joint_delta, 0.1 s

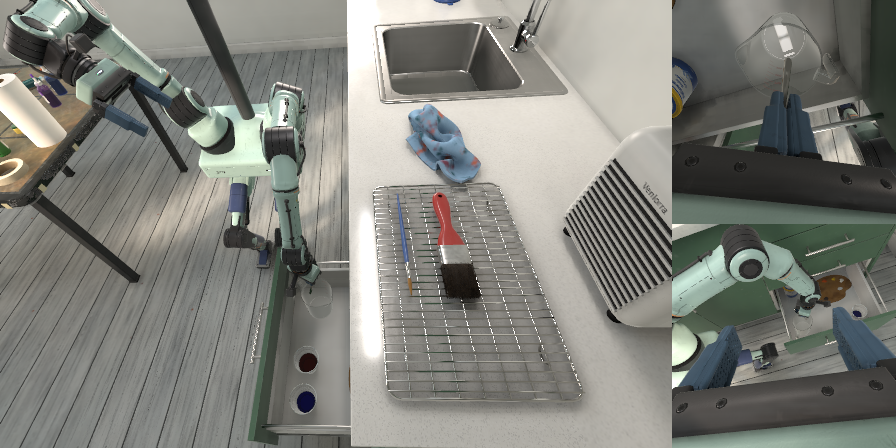R joints -22 -9 3 91 21 72 112, 280 -35 861, 11 74 -66, 99 -14 0, 94. L joints -4 59 -18 83 -14 34 156, 369 230 255, -13 6 -99, -49 -87 1, 5. Torso joints 126. Camera 867 396 1222, -61 -7 -79, -2 100 -7

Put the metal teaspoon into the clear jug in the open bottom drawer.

R500500500500501500499500 L498522493478499514502501
